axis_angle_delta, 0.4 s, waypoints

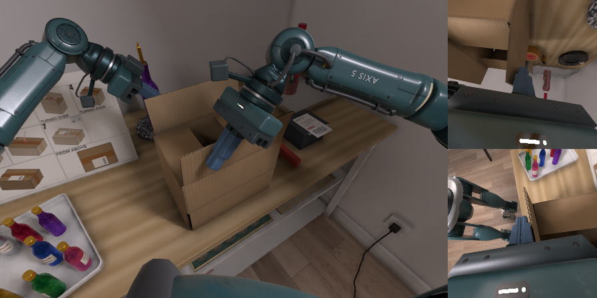R 366 -74 997, -19 61 -77, 95 30 -1, 0. L 593 1 997, 3 -70 -71, 100 4 0, 0. Base. Head -15 44. Camera 109 -22 1281, 70 -19 -69, -26 -97 0

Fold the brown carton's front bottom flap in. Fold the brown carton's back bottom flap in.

right position: 6.6 1.2 -2.1; rotation: -0.44 0.65 0.62 0.2; gripper: 0.5
left position: -6.4 -2.0 -2.1; gripper: 0.0
base: 0.0 0.0 0.0
